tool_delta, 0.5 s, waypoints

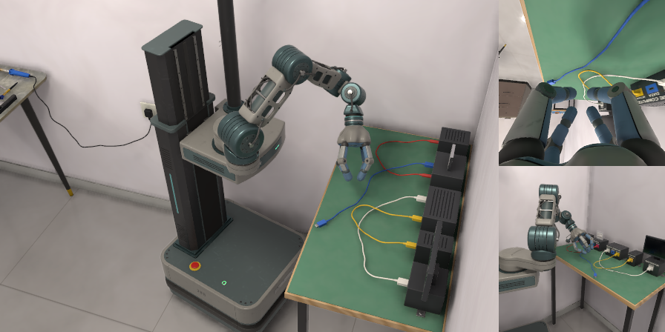R 262 1299 1365, -4 69 -73, 68 -52 -52, 32, tips 0 -26 158, 26 0 157, 0 25 157, -26 0 157. Camera 1401, -4 67 74, 100 6 0

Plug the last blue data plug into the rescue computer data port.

R438472525522479528501i500500500m500501500r500500500
